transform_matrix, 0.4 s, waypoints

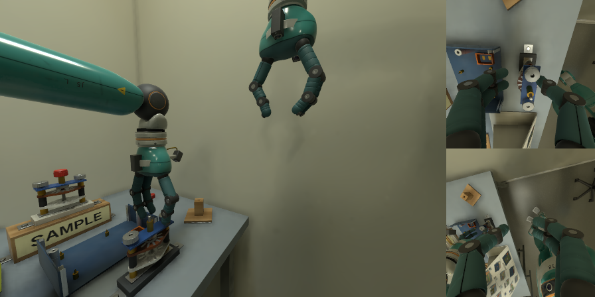R 423 -207 322, 0 1 -100, -83 -55 -1, 39, tips 0 -29 146, 12 28 146, -12 28 147. L 534 23 103, -1 0 -100, -74 -68 0, 45, tips 0 34 146, 12 -28 146, -12 -28 147. Base. Camera 196 -27 277, 95 -29 -11, -29 -96 0
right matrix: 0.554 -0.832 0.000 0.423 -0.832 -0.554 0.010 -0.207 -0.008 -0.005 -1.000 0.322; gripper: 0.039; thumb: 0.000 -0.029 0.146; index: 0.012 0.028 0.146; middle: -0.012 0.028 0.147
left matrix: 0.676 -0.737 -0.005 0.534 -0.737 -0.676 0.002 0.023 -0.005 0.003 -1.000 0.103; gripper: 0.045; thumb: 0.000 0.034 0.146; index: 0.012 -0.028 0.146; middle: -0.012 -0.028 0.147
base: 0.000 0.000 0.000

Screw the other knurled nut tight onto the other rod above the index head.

right matrix: 0.554 -0.832 -0.001 0.423 -0.832 -0.554 0.010 -0.206 -0.008 -0.005 -1.000 0.321; middle: -0.012 0.027 0.147
left matrix: 0.678 -0.735 -0.003 0.543 -0.735 -0.678 0.005 0.034 -0.006 -0.001 -1.000 0.103; gripper: 0.031; thumb: 0.000 0.024 0.144
